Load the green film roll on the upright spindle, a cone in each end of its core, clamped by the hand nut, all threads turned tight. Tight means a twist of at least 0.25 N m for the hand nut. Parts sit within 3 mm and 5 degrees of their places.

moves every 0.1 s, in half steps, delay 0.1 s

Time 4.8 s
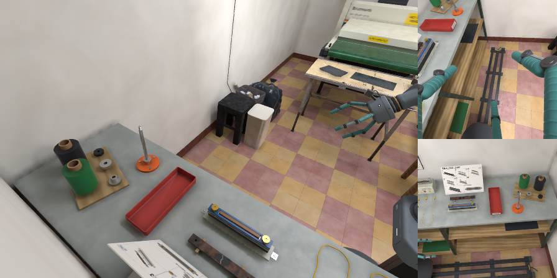C541 R647639440430569520489462592128e742584386

hold
R500496500
R500488500e500488500
R500478500e500476500
R500468500e500466500
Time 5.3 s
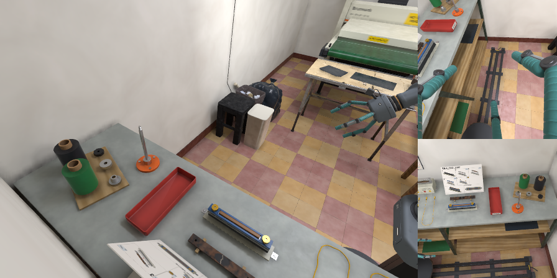C541 R647638440430569520489462592128e742583386

R500460500e500462500
R500450500e500460500
R500452500e500460500
R500458500e500460500
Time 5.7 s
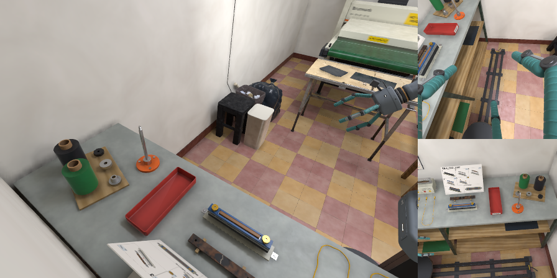C541 R647629440430569520489462592128e742575386

R500460500e500460500
R500460500e500460500
R500458500e500460500
R500462500e500460500
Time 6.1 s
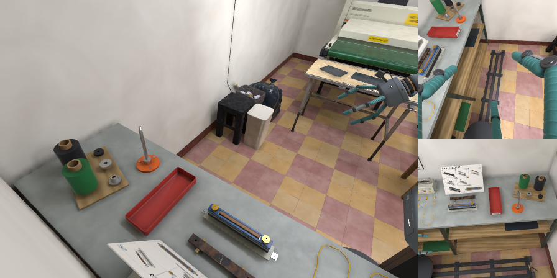C541 R647619440430569520489462592128e742566386

R500462500e500460500
R500462500e500460500
R500460500e500460500
R500460500e500460500
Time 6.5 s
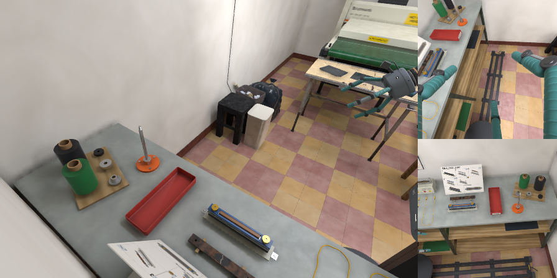C541 R647610440430569520489462592128e742557386

R500460500e500460500
R500462500e500460500
R500460500e500460500
R500460500e500460500
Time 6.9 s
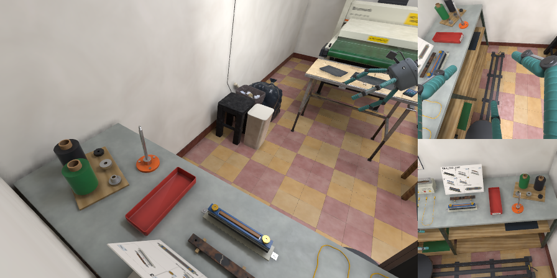C541 R647601440430569520489462592128e742548386

R500460500e500460500
R500460500e500460500
R500466500e500460500
R500474500e499462502
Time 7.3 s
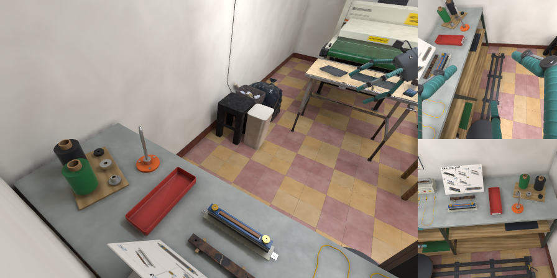C541 R647592440430569520489462592128e742539386

R500486500e500476500
hold
hold
hold
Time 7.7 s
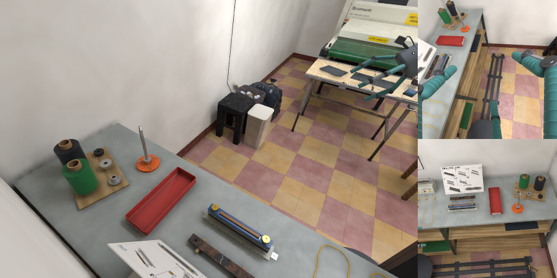C541 R647590440430569520489462592128e742534386

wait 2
B501500501
B504500504
B509500508
B515500512
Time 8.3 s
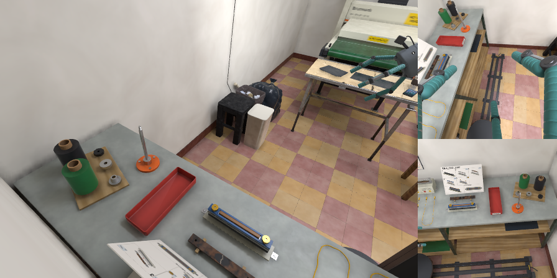C541 R646590439430568520489462592128e741534387

B520500516
B525499520
B530499525
B535499529
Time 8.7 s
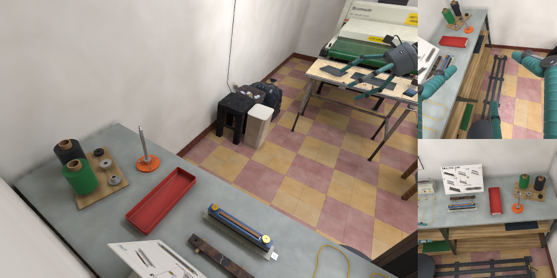C541 R635590440429569516484462591128e732534392

B540497532
B544495535
B549494538
B553492542
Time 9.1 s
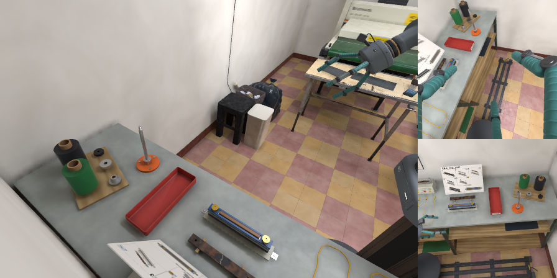C541 R615590440428569510477462590128e714534402

B556490544
B559487546
B562484549
B565482551
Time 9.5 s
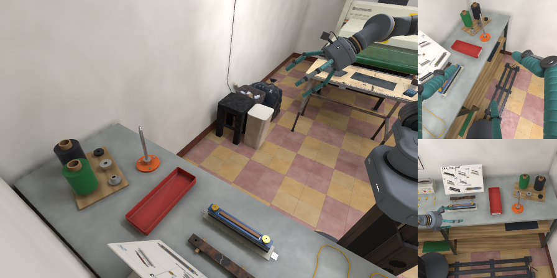C541 R581590441427569500464462585128e688534416

B566478552
B566474552
B566472553
B565469554
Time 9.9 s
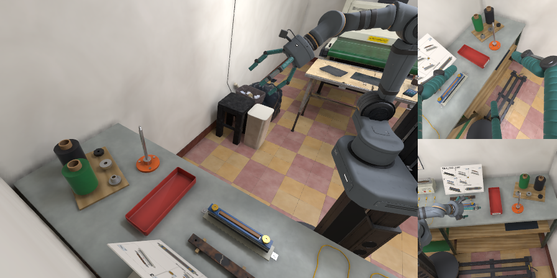C541 R547590440428569488451462578128e656534432

B564466554
B562464554
B560462553
B557461552
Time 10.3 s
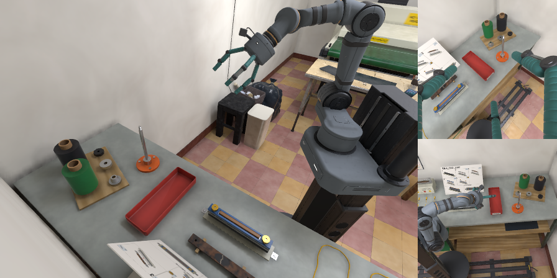C541 R514590438431569476438462569128e622534448

B553459550
B549459549
B545460547
B540461544
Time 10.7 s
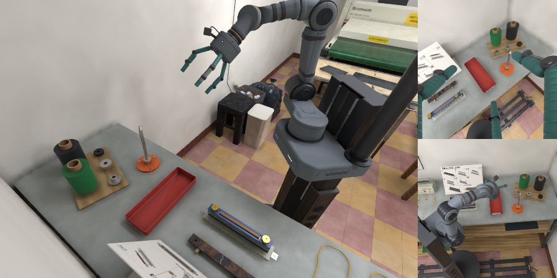C541 R486590435436569466428462559128e592534462

B537462541
B533464539
B528466536
B524469532
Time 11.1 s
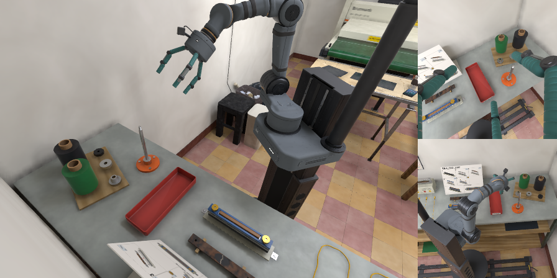C541 R468590432440569459422462550128e568534472

B521473528
B518476525
B514479521
B511483517
